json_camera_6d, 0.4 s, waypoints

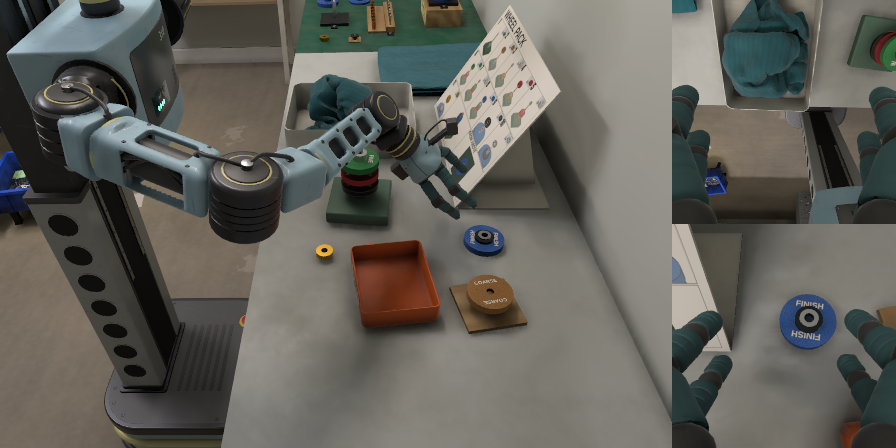R 223 -63 979, 74 52 44, -2 66 -75, 82, tips 19 -49 131, 19 49 131, -19 49 131, -19 -49 131. L 47 -498 1040, 3 75 66, -1 66 -75, 112, tips 19 66 131, 19 -66 131, -19 -66 131, -19 66 131. Base. Camera 716, -3 -75 -66
{"right": {"position": [0.223, -0.063, 0.979], "rotation": [0.676, -0.541, -0.500, -0.021, 0.664, -0.747], "gripper": 0.082, "thumb": [0.019, -0.049, 0.131], "index": [0.019, 0.049, 0.131], "middle": [-0.019, 0.049, 0.131], "ring": [-0.019, -0.049, 0.131]}, "left": {"position": [0.047, -0.498, 1.040], "rotation": [1.000, -0.013, -0.028, -0.013, 0.664, -0.748], "gripper": 0.112, "thumb": [0.019, 0.066, 0.131], "index": [0.019, -0.066, 0.131], "middle": [-0.019, -0.066, 0.131], "ring": [-0.019, 0.066, 0.131]}, "base": [0.000, 0.000, 0.000]}

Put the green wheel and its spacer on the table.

{"right": {"position": [0.084, -0.174, 0.975], "rotation": [0.682, -0.537, -0.496, -0.023, 0.662, -0.749], "gripper": 0.083, "thumb": [0.019, -0.050, 0.131], "index": [0.019, 0.049, 0.131], "middle": [-0.019, 0.050, 0.131], "ring": [-0.019, -0.049, 0.131]}, "left": {"position": [0.047, -0.498, 1.040], "rotation": [0.999, -0.014, -0.029, -0.012, 0.664, -0.747], "gripper": 0.112, "thumb": [0.019, 0.066, 0.131], "index": [0.019, -0.066, 0.131], "middle": [-0.019, -0.066, 0.131], "ring": [-0.019, 0.066, 0.131]}, "base": [0.000, 0.000, -0.001]}
